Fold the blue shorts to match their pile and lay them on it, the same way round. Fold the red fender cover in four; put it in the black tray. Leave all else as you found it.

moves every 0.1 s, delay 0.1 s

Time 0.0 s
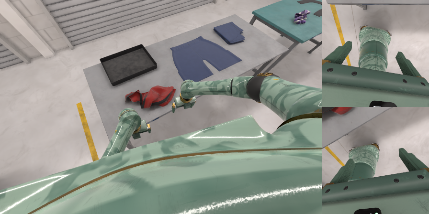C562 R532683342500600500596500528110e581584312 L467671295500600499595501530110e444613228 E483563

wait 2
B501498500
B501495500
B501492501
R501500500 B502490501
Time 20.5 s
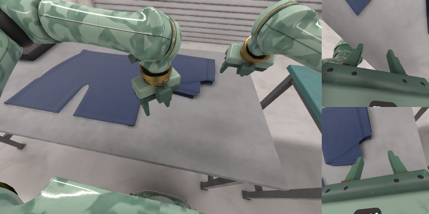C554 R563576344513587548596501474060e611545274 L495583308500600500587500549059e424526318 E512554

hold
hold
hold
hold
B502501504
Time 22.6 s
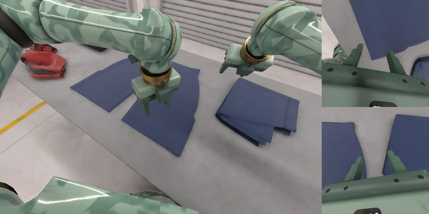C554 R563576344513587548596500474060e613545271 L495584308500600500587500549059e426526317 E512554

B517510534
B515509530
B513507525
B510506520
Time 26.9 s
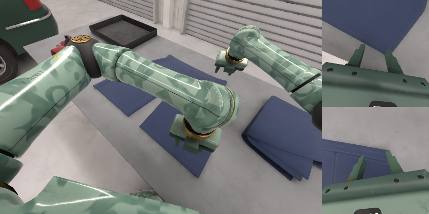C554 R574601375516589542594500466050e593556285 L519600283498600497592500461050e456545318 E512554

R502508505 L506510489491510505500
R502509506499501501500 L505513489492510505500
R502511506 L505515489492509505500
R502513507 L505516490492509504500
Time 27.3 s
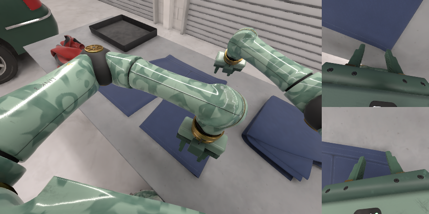C554 R574604377516590541593500464050e590557287 L521605279490598486586501448050e461550316 E512554

R503516507499500500500 L504517490493509504500e511520492
R503518506 L503518491495508503500
R502517505 L502517493497506502500
R502514504 L501513495498504501500
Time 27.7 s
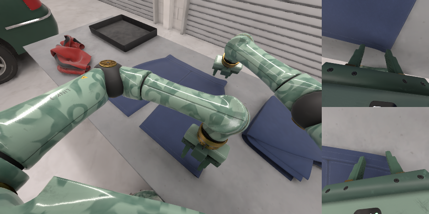C554 R576611380515591539593500464050e584558289 L523612275482596477578500437050e466558312 E512554

R501508502 L501507497
L500502499500501500500
hold
hold
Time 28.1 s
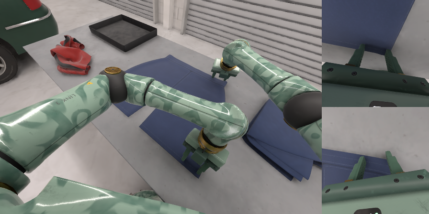C554 R576616382515591540593500464050e582559289 L524616273479595476575500434050e467561311 E512554

hold
R500500499 L500500500
R500502499 L500502500
R500504498 L501504499
R500504498 L501505499
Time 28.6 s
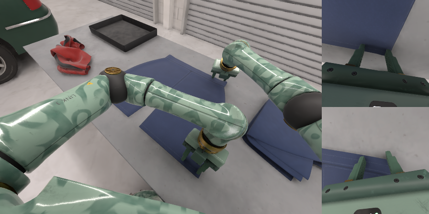C554 R576616382515591540593500464050e582560289 L524617274479595476575500434050e467561311 E512554

R500504498 L500505500
R500499499 L500499500
R500499500
hold
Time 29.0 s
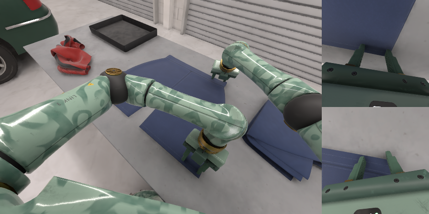C554 R576617381515590540593500464051e582560289 L524617274479595476575500434050e468561311 E512554

L499500499
hold
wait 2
R500500500 L499501499
R501501501 L499502499
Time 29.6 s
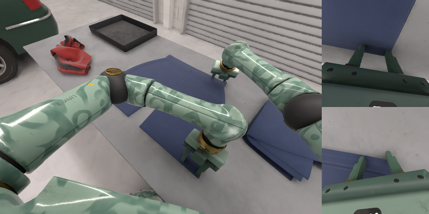C554 R576617381515591540593500464050e582560289 L524617273479595476575500434050e468561311 E512554

R500502501 L499503499
R500503501
hold
hold
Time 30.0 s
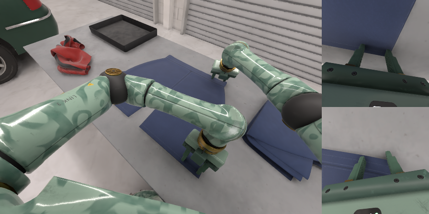C554 R576617382515590540593500464050e581560290 L524618274480595476575500434050e467562311 E512554

hold
R501503500
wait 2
R501499500500501499500
R501495500500502499500
R500492499499503500500
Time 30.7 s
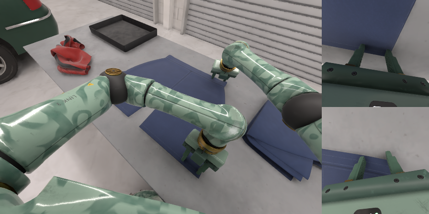C554 R576617382516590540593500463051e581560289 L524618273480595476575500434050e467562311 E512554

R498491497499504500500
R496494493498505500500
R494498489497507501500
R495502491498505501500
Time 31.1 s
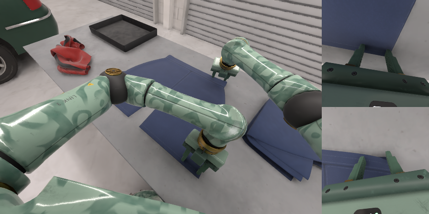C554 R575614380518591536590499457050e582559290 L524618273480595476575500434050e467562311 E512554

R497505496499502500500
R499507499
R499507500
R500504499
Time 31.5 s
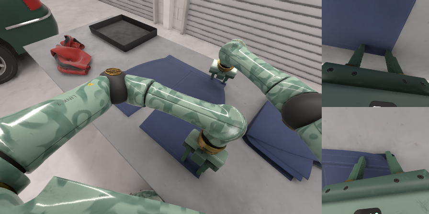C554 R574616378519592534589499454050e581560289 L524618273480595476575500434050e467561311 E512554

hold
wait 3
R500501500
R501502500
R501502500
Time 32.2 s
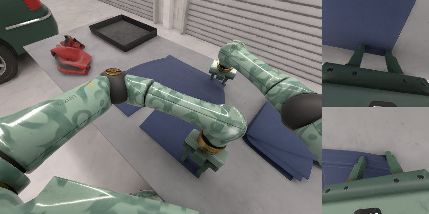C554 R574617378519592535589499454050e581561289 L524618273480595476575500434050e467562311 E512554

hold
R501503500
hold
hold
hold
R501503500
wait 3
R501503500500500500496 L499502500500500500496
hold
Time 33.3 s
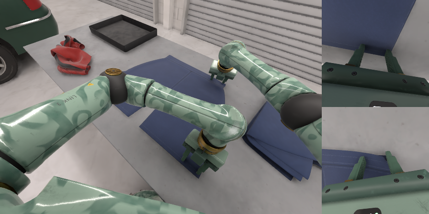C554 R574617379518592535589500454050e581561290 L524618274480595476575500434050e467562311 E512554

hold
L500503499500500501497
hold
R501504500 L500503500500500500500
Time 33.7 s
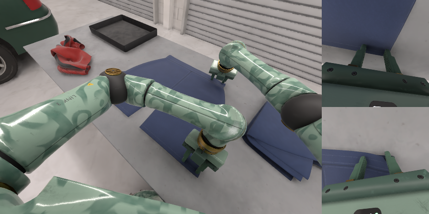C554 R574617379518592535589501454046e581561289 L524618274480595477575500434044e468561311 E512554

hold
hold
R501503499 L500502500
L500502500500500500503
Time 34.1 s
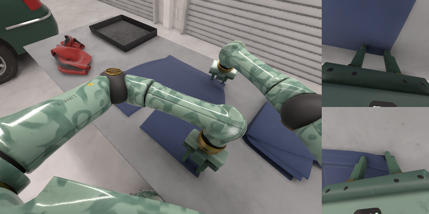C554 R574617379518592535589501454046e581561289 L524618274480595477575500434044e468562311 E512554

R501504500499501499496 L500503499500500500497
hold
hold
R502503499
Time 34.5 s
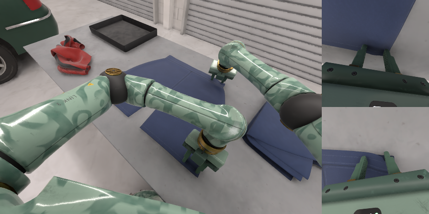C554 R574617379518592535589500454043e581561290 L524618274480595477575500434041e468562311 E512554

L499502500
R502504499500500499497
R502504499500500499496
L500503500
R502503500499500499497 L500503500500500501497
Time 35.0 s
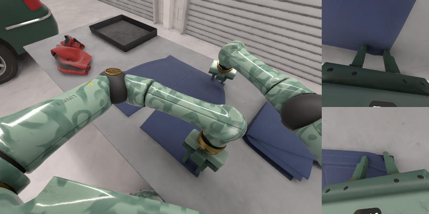C554 R574617379518592536589501454039e581561289 L524618274480595477575500434041e467561311 E512554

hold
R502504499 L499503500500500500500
hold
R502504500499500500497 L500503500500500500496
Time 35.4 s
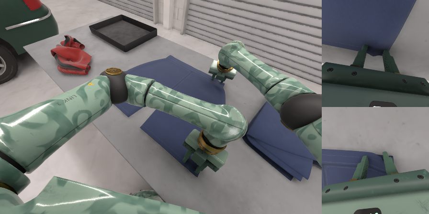C554 R574617379518592535589500454037e581561289 L524618274480595477575500434038e468561311 E512554

hold
R502503499 L500503500500500500497
hold
R502504500499500499496 L500502500500500500497
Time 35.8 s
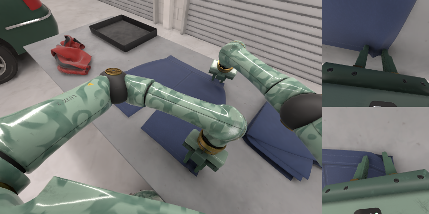C554 R574617379517592535589501454034e581561290 L524618274480595477575500434032e468561311 E512554

hold
L500503500
R502503499
R502503499500501499496 L500503500500500501497
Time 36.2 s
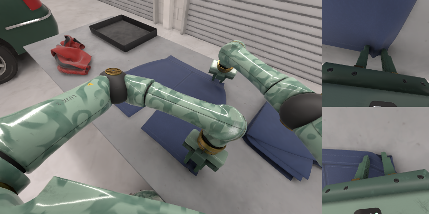C554 R574617379517592535589500454030e580561290 L524618274480595477575500434029e467561311 E512554

L500503499500500501497
R503504500500500499497 L499503499500500500497
L499502500
R502504499499500499497 L500503500500500500497
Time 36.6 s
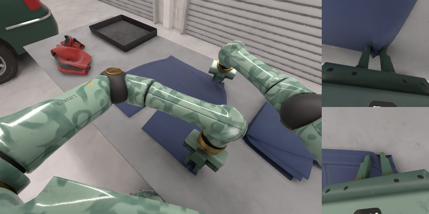C554 R574617379518592535589500454024e581561290 L524618274480595477575500434024e468561311 E512554

L500503500
hold
hold
R502503499499500500497 L500503500500500500497
hold
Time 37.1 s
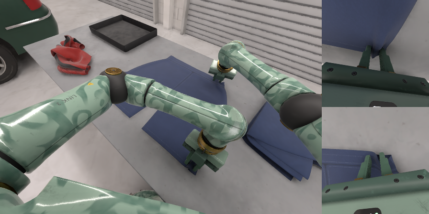C554 R574617379518592535589500454021e581561290 L524618274480595477575500434022e468561311 E512554

R503504500 L500503500500500500497
hold
R502504499500501499496 L500503500500500500497
hold
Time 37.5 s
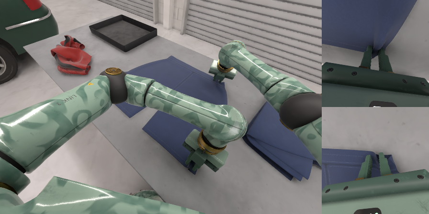C554 R574617379517592535589500454019e580561290 L524618274480595477575500434017e468561311 E512554

R503504499499500499497
hold
R502503500500500500494 L499503500500500501493
R502504500500500500494 L499503500500500501492
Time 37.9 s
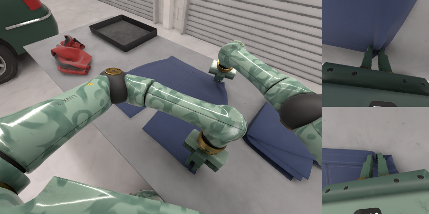C554 R574617379518592535589500454013e581561290 L524618274480595477575500434015e468561311 E512554

L500503500500500500495
R502503499
hold
R502504500
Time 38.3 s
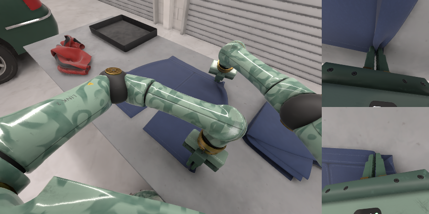C554 R574617379518592535589500454005e581561289 L524618274480595477575500434006e468561311 E512554

hold
L500502500
hold
R502503499 L500503499
hold
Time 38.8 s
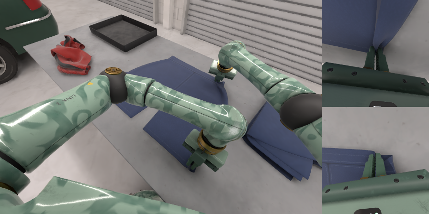C554 R574617379518592535589500454005e581561290 L524617274480595477575500434006e468561311 E512554

hold
R502504500
L500503500
R502503500
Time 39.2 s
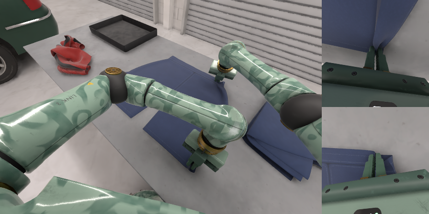C554 R574617379518592535589500454005e581561290 L524618274480595477575500434006e468561311 E512554

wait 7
R502504500
hold
hold
R502503499
hold
R502504500
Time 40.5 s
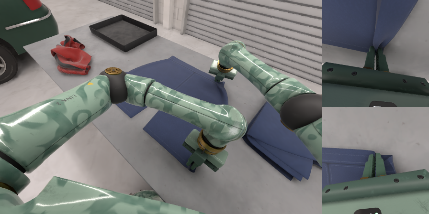C554 R574617379518592535589500454005e581561289 L524618274480595477575500434006e468561311 E512554

hold
hold
R502503500
hold
hold
hold
hold
hold
hold
R502504500
hold
R502503500
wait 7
R502504500
hold
R502503500
hold
hold
hold
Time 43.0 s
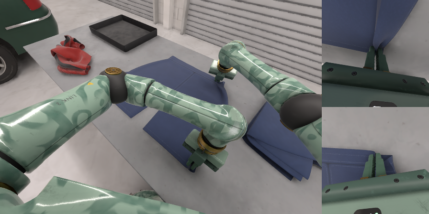C554 R574617379518592535589500454005e581561290 L524618274480595477575500434006e468561311 E512554

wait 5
R501499501500500499500 L497496503
R499493502 L494489508
R497488504501500498495 L490482512499500499500
R495486504502500498500 L487477515498500498500
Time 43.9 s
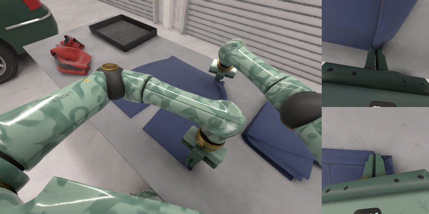C554 R574615379518592535589500454004e580560289 L522614276480595477575500434004e466559312 E512554

R493487504502500499500 L485476516497500496500
R494489505502500499500 L484477516497500496490
R494491505502500499500 L483477516497500496500e471493508
R494492504502500499500 L482478516497500495500
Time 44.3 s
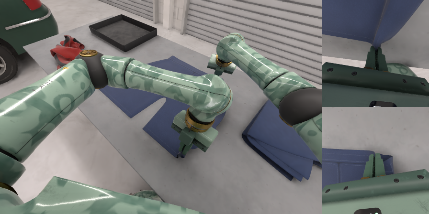C554 R571610381520590538589499454003e579558291 L515604283486595473575493434004e455553317 E512554

R494492503502500499500 L481479517497500495500
R494492504 L481480517497500496500
R494492504502500499500 L481481517496500495500
R494492504 L481482517496500495500
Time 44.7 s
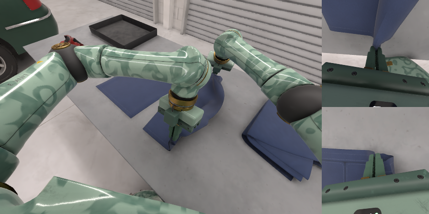C554 R569607383521589540589499454003e577557292 L507595290493595469574484435003e442550319 E512554

R494492504502500499500 L481482518496500495500
R494492504 L481482518496499495500
R493493504502500499500 L480483518496499494500e471499496
R493492504502500499500 L480483519496500494500e472500495
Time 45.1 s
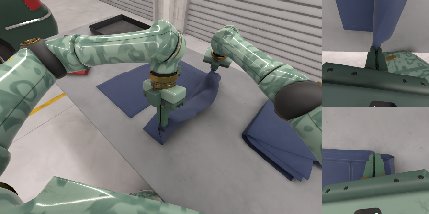C554 R566604385522588542589499454003e574555293 L498587299502593463573474437003e428547319 E512554

R494492504502500499500 L480484519496500495500e474498495
R495493505502500499500 L480484519496500495500
R495494504 L481486517496500495500
R494494503501500499500 L482488515496500495500
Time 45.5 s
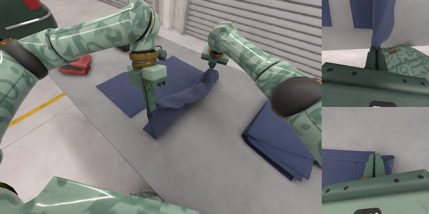C554 R563601387524587544589499454003e572553293 L489580307510590458570463439003e416546316 E512554

R496495502 L486490512497500496500
R497496502501500500500 L491493509
L495497504499500499500
L499499500
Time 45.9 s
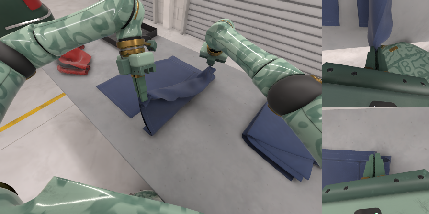C554 R562599388524586545589499454003e569552294 L484576312514588455568458440003e410544314 E512554

hold
hold
hold
hold
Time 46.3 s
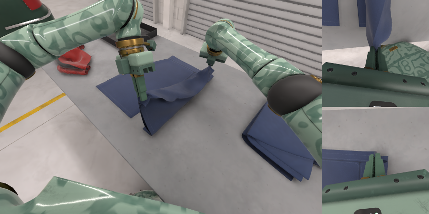C554 R562599388524586545589500454003e569552294 L484576312515588454568457440003e410545314 E512554

hold
hold
hold
hold
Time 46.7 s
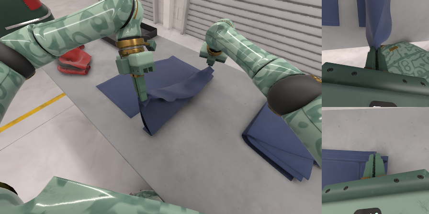C554 R562599388524586545589499454003e569552294 L484576312515588454568457440003e410545314 E512554

L500499499
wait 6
B501502500
B504507500
B508514500
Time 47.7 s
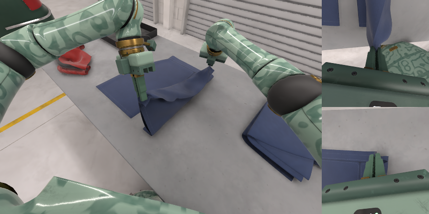C554 R562599388524586545589500454003e569552294 L484576312515588454568458440003e410545314 E512554

B512521500
L498500500 B515526500
B517529500
B518531500
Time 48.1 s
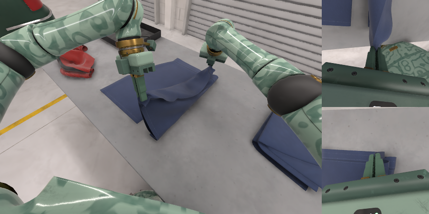C554 R562599388524586545589500454003e571552293 L484576312515588454568458440003e411544313 E512554

B518532500
B518531500
B517529500
B514525500
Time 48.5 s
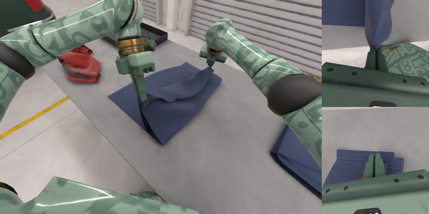C554 R562599388524586545589499454003e571552293 L484576312515588454568457440003e411545313 E512554

B511519500
B508514501
B504507501
hold
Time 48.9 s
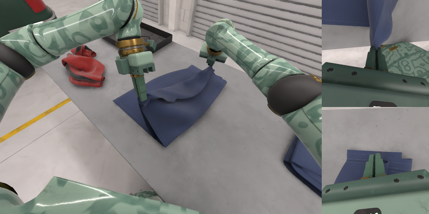C554 R562599388524586545589499454003e570552294 L484576312515588454568457440003e410545314 E512554

hold
hold
hold
hold
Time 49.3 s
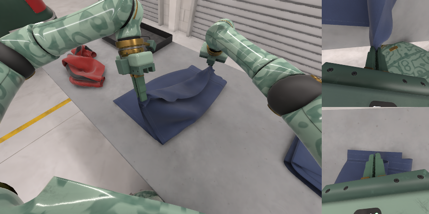C554 R562599388524586545589500454003e569552294 L484576312515588454568458440003e410545314 E512554

hold
hold
hold
hold
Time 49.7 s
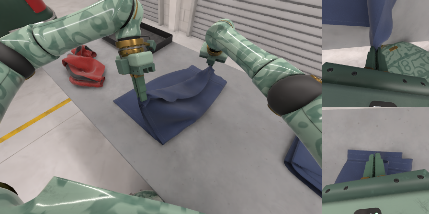C554 R562599388524586545589500454003e569552294 L484576312515588454568457440003e410545314 E512554

hold
hold
hold
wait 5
R501499498 L501499498 B501501500
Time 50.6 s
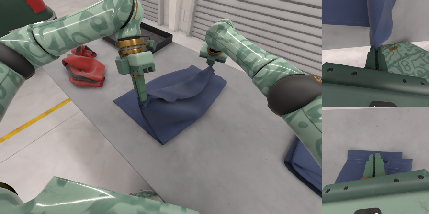C554 R562599388524586545589499454003e569552294 L484576312515588454568457440003e410545314 E512554

R502499497 L502499497 B501502500
R503500497 L503500497 B502503500
R503500497 L503500496 B502504500
R504499496 L504499496 B503505500
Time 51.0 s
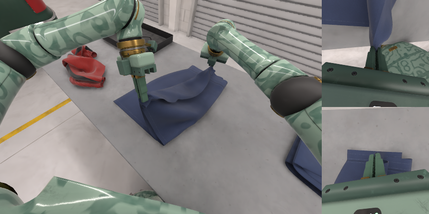C554 R563599387524586545589500454003e571553294 L485576311515588454568458440003e410545314 E512554

R505499495 L504499495 B503506500
R506500494 L506499494 B504507500
R507500493 L506500493 B505507500
R507499493 L507499493 B505508500
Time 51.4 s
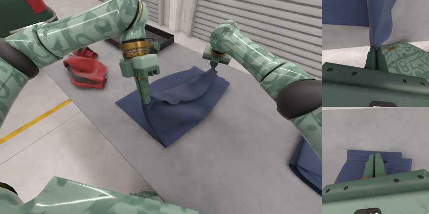C554 R565599385524586545589499454003e576554292 L487576309515588454568458440003e412545315 E512554

R508499493 L508499492 B505509500
R508499491 L508499491 B506510500
R509500491 L509500491 B507511500
R511500491 L510500491 B507511499
